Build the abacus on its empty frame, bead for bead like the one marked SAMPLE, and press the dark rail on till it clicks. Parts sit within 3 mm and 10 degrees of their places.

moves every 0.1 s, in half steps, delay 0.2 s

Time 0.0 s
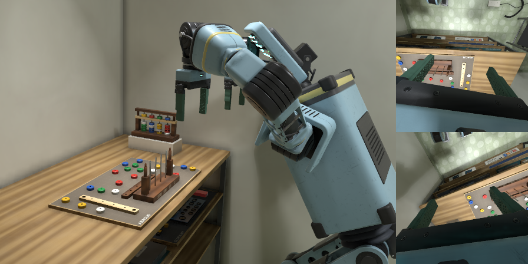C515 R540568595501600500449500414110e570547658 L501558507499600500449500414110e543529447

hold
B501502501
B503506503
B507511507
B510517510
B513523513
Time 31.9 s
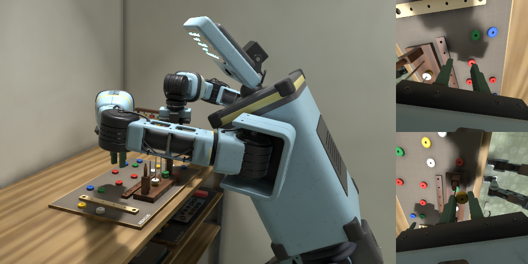C515 R483602575502600500599498485024e517561641 L432620556500600501434500575038e456566483

R457510429498526501500 L426554497500530503500e505524533
R470514449500520503500 L446542499500522503500
R485512473 L473524499501512502500
R495506491500502500500
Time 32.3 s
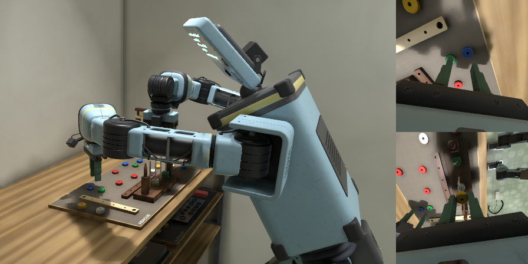C515 R474603560501600500595499468024e508559627 L418630555500600500450500587038e457572490

L498500501
hold
L500504500
R500506500 L501514502
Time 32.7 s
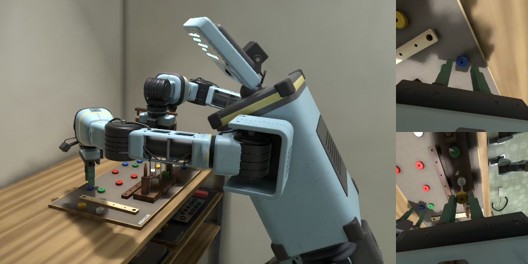C515 R473604558501600500594499465024e507560626 L415632556499600501453499588038e457573490

R500514500 L501526502
R498522501 L501528502
R498530501 L501522502
R500550500 L501512502
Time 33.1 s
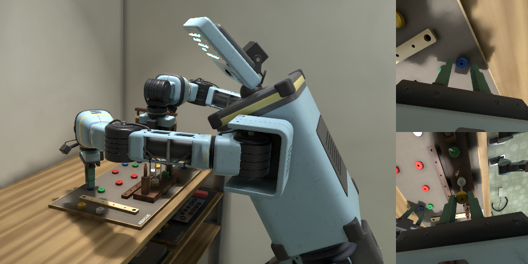C515 R473607558501600500594499466024e507561626 L416636556499600501453499588038e457575490

R500568500 L500504500
R498578501
R500576500e500536503
R500554500
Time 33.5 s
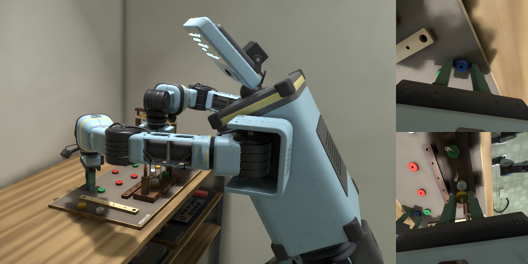C515 R473620558501600500594499466024e507569627 L416638556499600501453499588038e457576490

R500528500
hold
hold
hold
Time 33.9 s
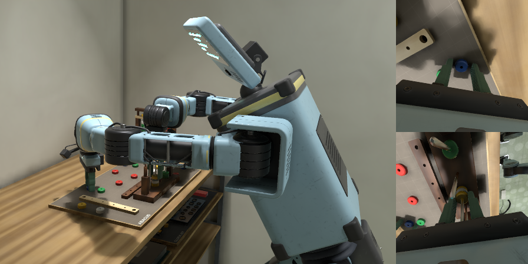C515 R473628558501600500594499466024e507573627 L416638556499600501453499588038e457576490

R500500500500500500514 L500500500499500498462
R500500500500500500513
hold
hold
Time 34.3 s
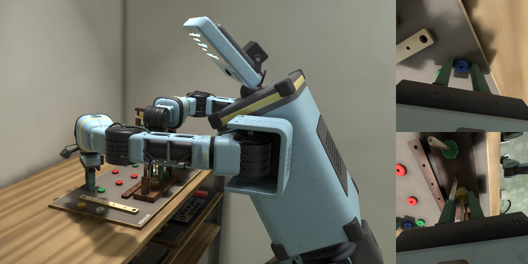C515 R473628558501600500594499466038e507573627 L416638556500600500453500588029e457576491

hold
hold
R500480500 L500486500
R500444500 L500462500
R500416503 L508444501501498502500
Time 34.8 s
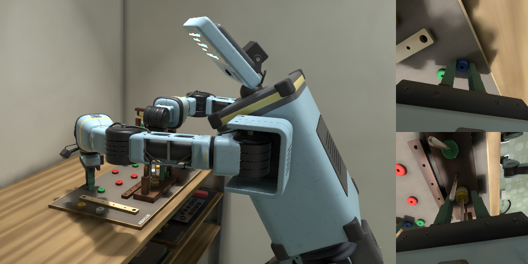C515 R473626558501600500594499466037e507572627 L416637556500600500453500588025e457576491

R500404506 L522442505498494501500
R494414526e512452514 L541450507500486500500e497466484
R481440558 L557458512500480500500
R472472584 L567466514499476498500
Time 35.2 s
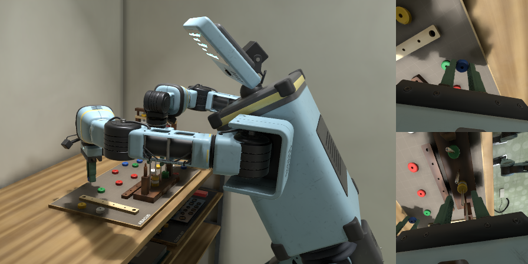C515 R473610559501600500594499466037e508562628 L419626557499600500450499587025e457569488

R468500595 L571468515499474498500
R467520597 L570466514500474500500
R467530594e532514546 L570464514502476499500
R469536590 L570464514500476497500
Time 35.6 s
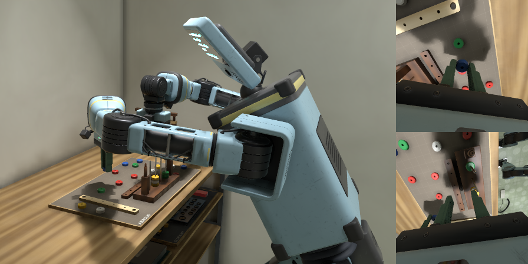C515 R466606579501600500594499466037e514563638 L435618560498600500434499575025e456565485

R469540590 L570466514500474497500
R472548590 L573470514499474498500
R470546588 L570466514500474500500
R471546586 L570468514500476500500e508470512
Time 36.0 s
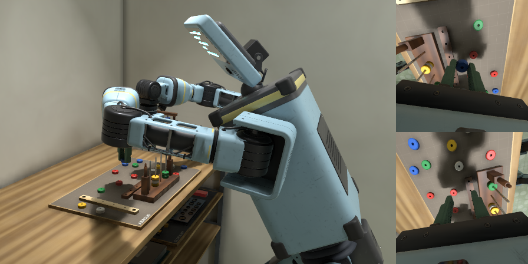C515 R460613596501600500594499466037e519568646 L448611562499600500422499563025e457560486

R471550586e516522518 L571468513500476500500
R471552583e510518512 L571472513499476498500
R471550583 L568474515500476497500
R476550573 L557486512502480499500
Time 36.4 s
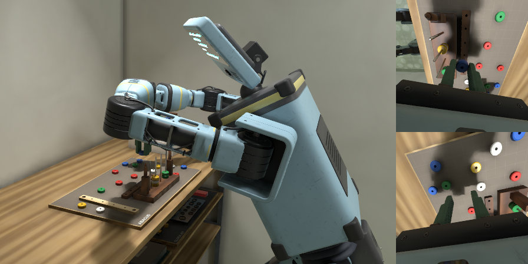C515 R453625617501600500594499466037e522572649 L465604566499600500411499546025e459554489

R480542557 L545496509500484500500
R487528534 L528504505500490500500
hold
L503502500
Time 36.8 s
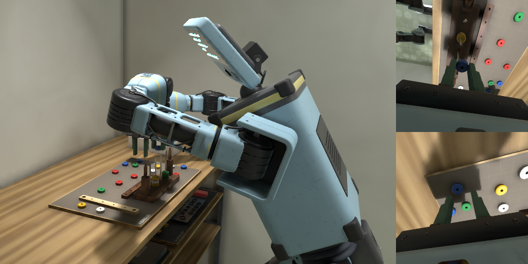C515 R449634629501600500594499466037e523577649 L475602568499600500406499535025e460552492

L500500500
hold
R500506500 L498504501
R500518500 L500510503
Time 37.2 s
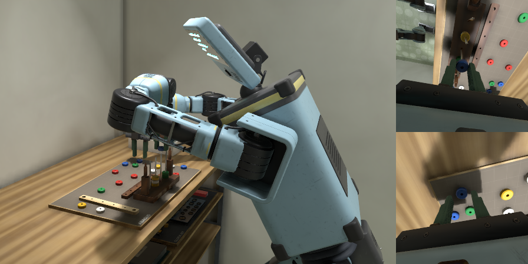C515 R449635630501600500594499466037e523577650 L476602568499600501406499534025e460552492

R500526500 L501518502
R499524498 L500524500
R499516498 L499540498
R500508500 L497562500
